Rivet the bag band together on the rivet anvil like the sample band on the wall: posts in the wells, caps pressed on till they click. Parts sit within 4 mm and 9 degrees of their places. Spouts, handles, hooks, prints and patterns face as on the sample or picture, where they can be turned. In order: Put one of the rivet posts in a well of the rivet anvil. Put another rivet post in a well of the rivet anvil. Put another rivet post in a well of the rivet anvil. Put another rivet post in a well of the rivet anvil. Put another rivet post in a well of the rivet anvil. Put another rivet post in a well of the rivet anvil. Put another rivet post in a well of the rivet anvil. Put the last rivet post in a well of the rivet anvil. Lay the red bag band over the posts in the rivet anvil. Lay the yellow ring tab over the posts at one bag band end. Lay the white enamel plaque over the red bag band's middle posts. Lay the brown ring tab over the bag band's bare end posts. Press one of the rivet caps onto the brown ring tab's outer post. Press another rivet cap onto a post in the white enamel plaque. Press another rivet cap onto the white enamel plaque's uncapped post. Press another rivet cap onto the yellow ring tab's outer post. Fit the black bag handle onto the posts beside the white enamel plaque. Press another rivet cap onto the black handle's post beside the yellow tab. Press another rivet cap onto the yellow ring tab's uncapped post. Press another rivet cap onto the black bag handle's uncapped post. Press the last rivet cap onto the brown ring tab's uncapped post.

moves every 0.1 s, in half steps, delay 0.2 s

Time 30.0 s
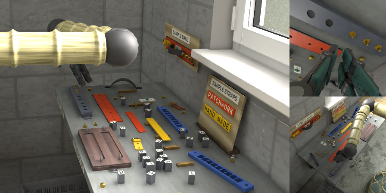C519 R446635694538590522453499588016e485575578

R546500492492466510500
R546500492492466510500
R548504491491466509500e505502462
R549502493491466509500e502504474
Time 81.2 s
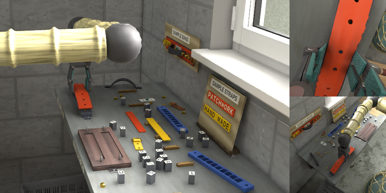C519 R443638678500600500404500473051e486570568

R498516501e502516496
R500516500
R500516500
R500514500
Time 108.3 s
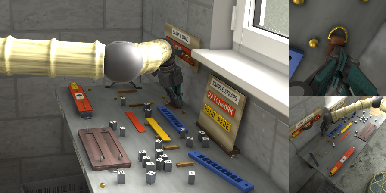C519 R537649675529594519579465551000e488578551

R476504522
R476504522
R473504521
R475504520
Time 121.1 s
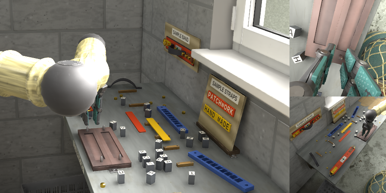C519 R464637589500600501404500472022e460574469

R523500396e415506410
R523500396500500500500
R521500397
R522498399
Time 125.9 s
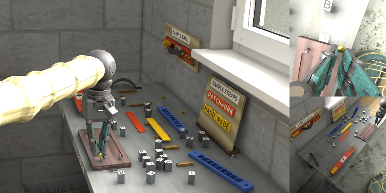C519 R473637544500600499404500473012e424575437

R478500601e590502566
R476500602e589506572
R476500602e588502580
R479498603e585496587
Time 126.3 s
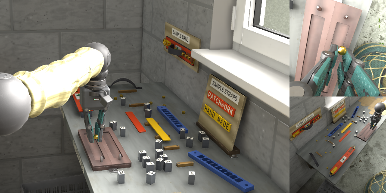C519 R468637566500600499404500473000e444575452

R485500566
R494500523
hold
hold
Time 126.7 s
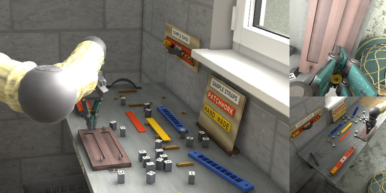C519 R464637583500600500404500473000e456574464

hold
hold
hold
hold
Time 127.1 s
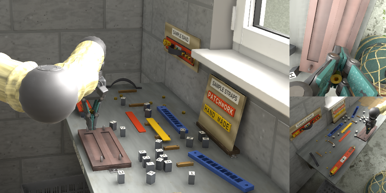C519 R464637583500600500404500473000e456574464

R500498507500502500500
R500496514500506500500
R504498524500510500500
R506500533499516498500
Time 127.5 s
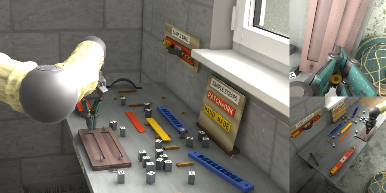C519 R464637583500600500404500473000e456574464

R507500544499522498500
R509500552500526500500
R512500562500530500500e542504561
R513502567500534500500
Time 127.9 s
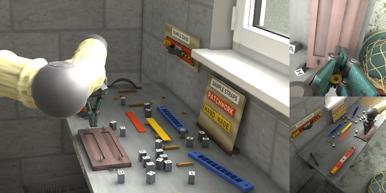C519 R465637590501600500401501485000e462574471

R512502570500536500500
R512502570499536498500
R510508571500536497500e536504570
R511516568500534497500e533516568
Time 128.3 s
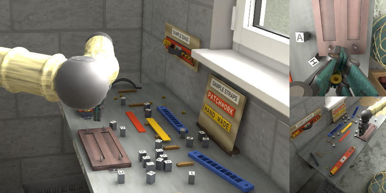C519 R469637606500600500401500513000e473573489

R511524558500532500500
R509526548500528500500
R506528537502524499500
R503524529502518499500
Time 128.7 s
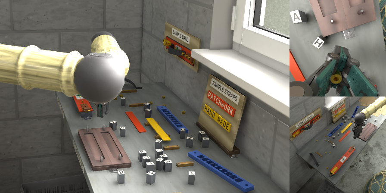C519 R471641620500600499407501537000e479576502

R502518520502512499500
R502514513
R502514506500502500500
R500516500
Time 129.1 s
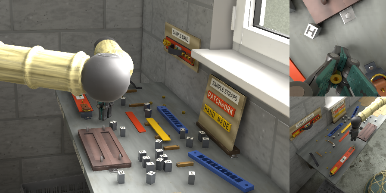C519 R472646625501600500412501548000e481577507

R500514500e500512503
R498508501e500512503
R498504501
hold
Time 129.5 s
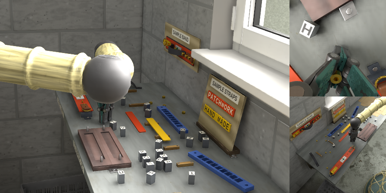C519 R472649626501600500412501548000e481579508

hold
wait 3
R499500498
hold
hold
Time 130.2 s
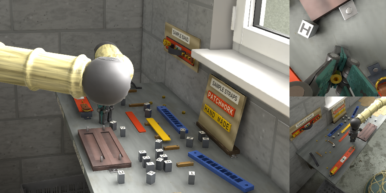C519 R472650626501600500412501548000e481580508

hold
R500500500500500500512
hold
hold
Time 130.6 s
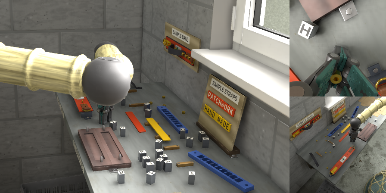C519 R472650626501600500412501548000e481580507

hold
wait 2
R498498501496500491500
R497498502491500484500
R497496502490500482500
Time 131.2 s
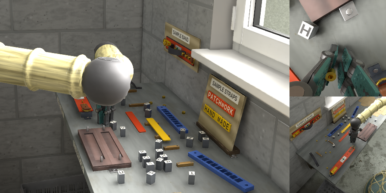C519 R472650625501600500412501548012e481579508

R497496502490500482500
R497498502489500481500
R497498502489500481500e511494534
R495498503489500481500
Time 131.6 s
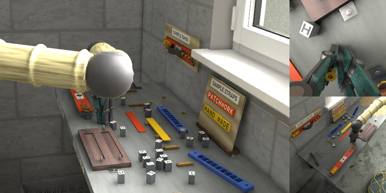C519 R472649626513599493413514548012e483577512

R496498501490500482500
R497496502490500482500
R497498502490500482500
R495498503489498481500
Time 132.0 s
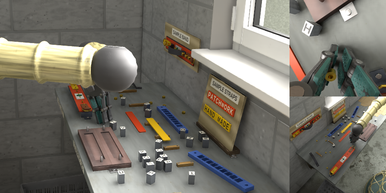C519 R471649626526595486417530546012e485575520

R494498502489500481500e508478543
R495498503492500481500e506456550
R497498502491500484500e504446548
R498498501493500490500
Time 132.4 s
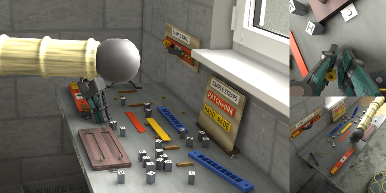C519 R470649627539590479422544543012e486571529

hold
hold
hold
hold
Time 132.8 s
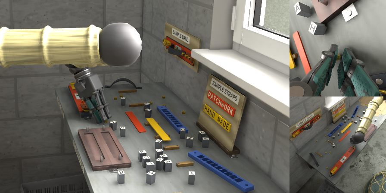C519 R470648627546585475425552541012e487564535

R497488502e497466507
R497476502502500503500e493444507
R499474506508500514500e492460479
R502482506513500522510e493490451
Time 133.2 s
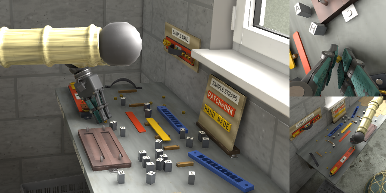C519 R470648627546585476425552541012e487562536

R511490505515500529500e494512439
R515492507516500530500
R516494509517500532500
R516496509517500532500
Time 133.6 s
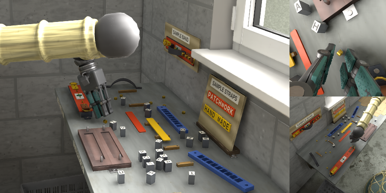C519 R470643628533593483419538545022e485558528

R517494507518500529500
R515494507516500526500
R513496505511500519500e494522470
R511496505506500513500
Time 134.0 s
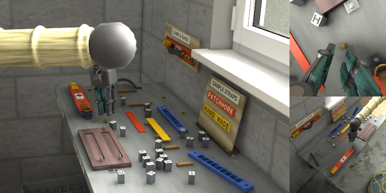C519 R475642630509600496413510548022e483562515

R507498503505500507500
hold
hold
R498500501
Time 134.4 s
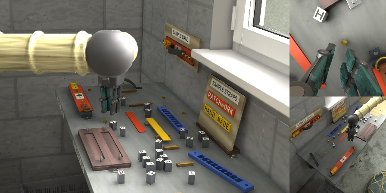C519 R476641631501600501412500548022e482564512

hold
R498500501
R498502501
hold
hold
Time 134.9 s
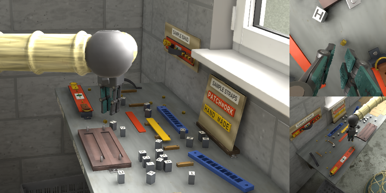C519 R476642631501600501412500548022e482564512

hold
R497498500500494500500
R496500501500486500500
R494500499500478500500
R493500500500470500500e500500500
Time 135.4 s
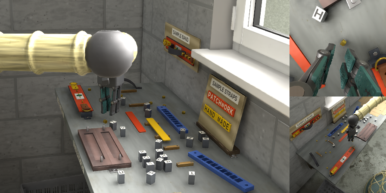C519 R476642631501600501411500546022e482564512

R491500501500464500500
R490502500500462500500e500502500
R490500500500462500500e500504500
R493500500500462500500e500504497
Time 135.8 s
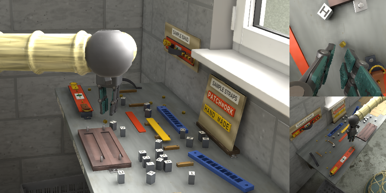C519 R474642631501600501403500523022e482564513

R493500500500464500500
R490502500500464500500
R490502500500464500500e500500500
R491500501500464500500e501506504
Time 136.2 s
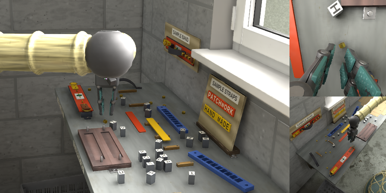C519 R473642630501600501400501499022e482565512

R491500501500462500500e501504504
R492500499500464500500e500502500
R492502499500464500500
R490502500500464500500
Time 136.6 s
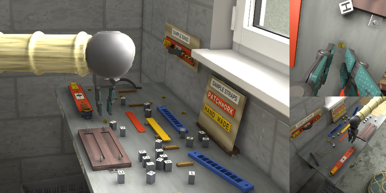C519 R471642630501600501404501471022e482565513

R491502501500464500500
R493500500500466500500e500504500
R493500500500474500500
R494500499500482500500
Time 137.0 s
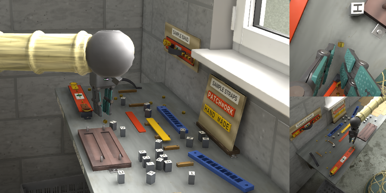C519 R469643630501600501416501446022e482564513

hold
hold
hold
hold
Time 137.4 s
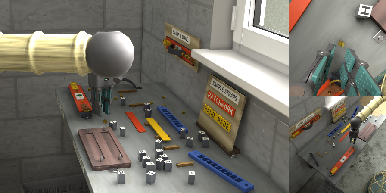C519 R468643630501600501424501435022e482565513

hold
R502506499
R503514498500502500500
R502518496
R500518497
R500520500
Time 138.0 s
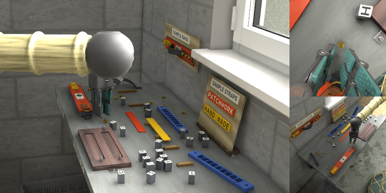C519 R469645630501600501424501435022e482566513

R500520500e501516502
R500514500
R500506500
hold
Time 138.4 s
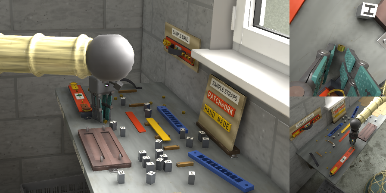C519 R469649629501600501424501435022e482568513

R498500501500500500488
hold
R500500500
hold
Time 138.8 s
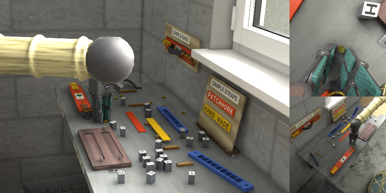C519 R469650629501600501424501435021e482568513

hold
R500500500500500500497
R500500500500500500506
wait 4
R500498500502500503500
R500494500507500507500
R501492502514498512500
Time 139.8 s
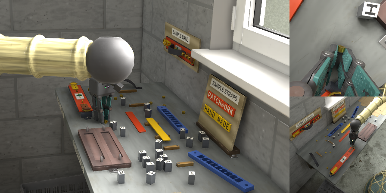C519 R469650629500600501424501435013e482568513

R503490500519498516500
R504490499524496520500
R504490499527496525500e478534437
R503492500528496527500e477542443
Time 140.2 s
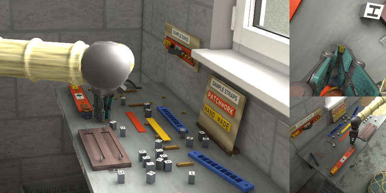C519 R469648629488598514425501434013e480571504

R504494499528496527500
R504494499528496527500
R506494498528496527500
R506496498528496527500
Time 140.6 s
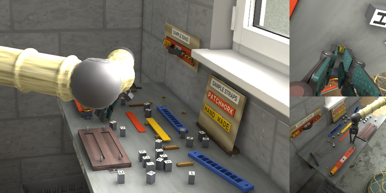C519 R470646629469589533427500432013e475579493

R507498500527498528500
R504500499526498526500
R504500499524496524500e485548481
R504500499522496521500
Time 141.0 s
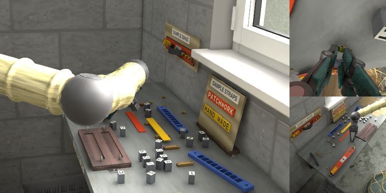C519 R472646629454575546429499430013e472585487

R504502499518498519500
R503502500511500512500
R500502500505500507500
hold
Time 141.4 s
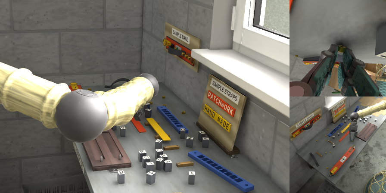C519 R473646628442559556430499428013e469594484

hold
hold
R498500501500498500510
R500500503500498500509
hold
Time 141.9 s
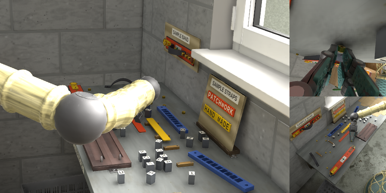C519 R473646628441558556430499428013e469594484

hold
hold
hold
R504484495
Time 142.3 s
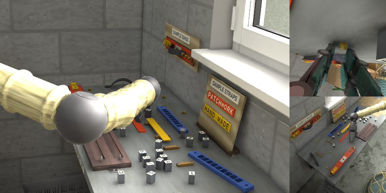C519 R473647628441558556431499428022e469594485

R509470489499502498500
R512468489490502490500
R510474490482504481500
R510476493478504476500
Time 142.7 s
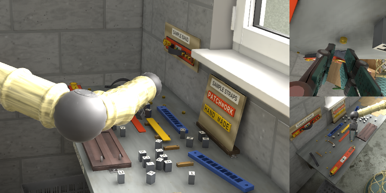C519 R474643627442560555430499428022e469593483

R507478493476504476500
R505480497473504475500e513462518
R498484501473504475500e516464526
R491492509473504475500
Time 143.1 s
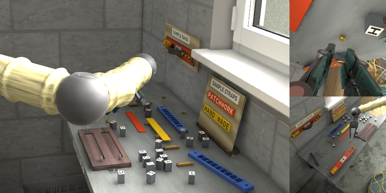C519 R476638625455577546428499431022e470583484

R485500513473504475500
R483506517473504475500
R484510516473506475500
R485512513473506475500e525472556
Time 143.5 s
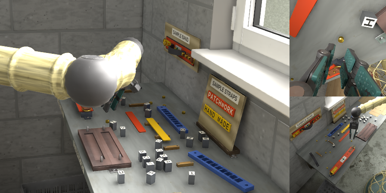C519 R474636627472591530425499433022e474575490

R485512513474504477500
R486514512474504477500
R488516511475504478500
R488514511480502485500
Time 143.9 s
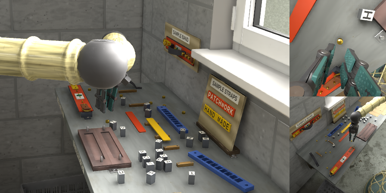C519 R471640630492599510422500437022e480566506

R491510509489502491500
R495506503
R498500501499500498500e501506502
hold
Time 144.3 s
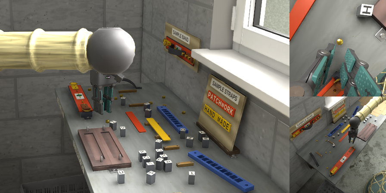C519 R469642632500600500421500438022e483563514

hold
hold
hold
R502508499
R506516498502500499500
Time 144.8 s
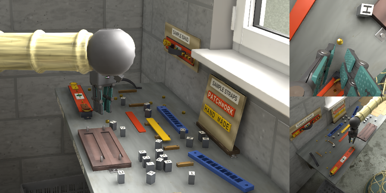C519 R469642632501600500421501438022e483564515

R508520497
R506520498
R503524500
R500526500
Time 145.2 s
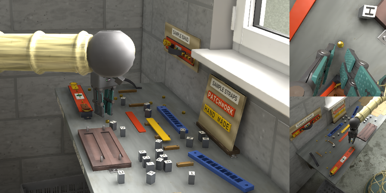C519 R470645631501600501421501438022e483566514

R500518500e501514502
R498508501
hold
hold
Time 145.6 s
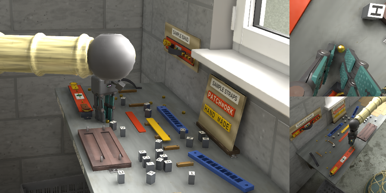C519 R471650631501600501422501438022e483568515

R500498500501500502478
hold
R500500500500500500500
hold
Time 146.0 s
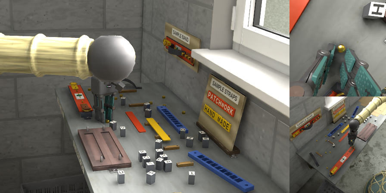C519 R471650631500600501421501438014e483568514

hold
hold
R498486501
R495468503500502500500
